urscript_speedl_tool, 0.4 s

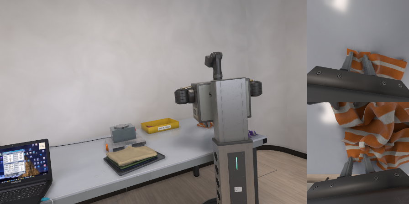R 620 531 1882, -4 100 -2, -56 -1 83, 30. L 508 531 1813, 4 100 2, -48 0 88, 30. Base. Camera 545, -1 12 99, 99 11 0

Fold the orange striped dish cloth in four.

speedl(in_tool([-0.001, 0.001, 0.000, 0.01, 0.02, 0.01]), a=5) # right
rq_move(230) # right
speedl(in_tool([0.001, 0.001, 0.000, 0.00, 0.00, 0.00]), a=5) # left
rq_move(232) # left
set_base([0.000, 0.000, 0.000])
